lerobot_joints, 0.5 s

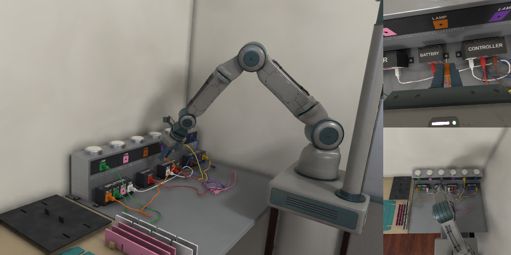R joints -29 44 -13 102 -20 8 44, 659 171 131, 50 -2 -87, -4 -100 0, 12. Torso joints 586. Camera -155 1229 573, 53 -82 -22, -83 -55 8
{"j1.pos": -29.5, "j2.pos": 43.6, "j3.pos": -13.1, "j4.pos": 102.0, "j5.pos": -20.2, "j6.pos": 8.1, "j7.pos": 43.6, "grip.pos": 11, "t1.pos": 586.1}

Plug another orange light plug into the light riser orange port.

{"j1.pos": -26.0, "j2.pos": 44.8, "j3.pos": -9.7, "j4.pos": 97.9, "j5.pos": -21.0, "j6.pos": 9.8, "j7.pos": 40.7, "grip.pos": 0, "t1.pos": 586.1}
